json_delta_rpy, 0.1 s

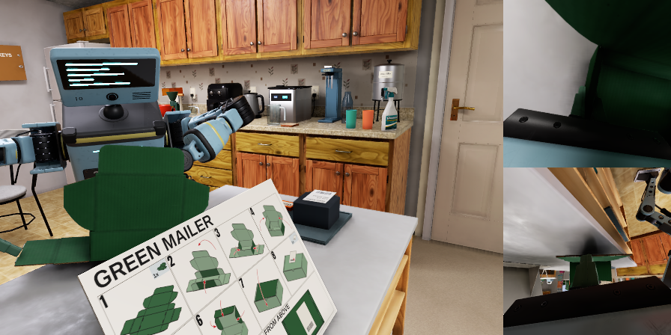R 564 -280 74, 0 75 -66, -98 -13 -14, 0. L 570 122 39, 36 -15 -92, -3 -99 15, 8. Base. Camera 1512 -38 469, -89 37 -25, 39 92 -3

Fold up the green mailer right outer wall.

{"right": {"position": {"x": 1.4, "y": -0.3, "z": -12.7}, "rotation": {"roll": 1.8, "pitch": 2.4, "yaw": -2.0}}, "left": {"position": {"x": 0.6, "y": 7.1, "z": 0.0}, "rotation": {"roll": -0.7, "pitch": 0.0, "yaw": -0.2}, "grip": 0.00}}
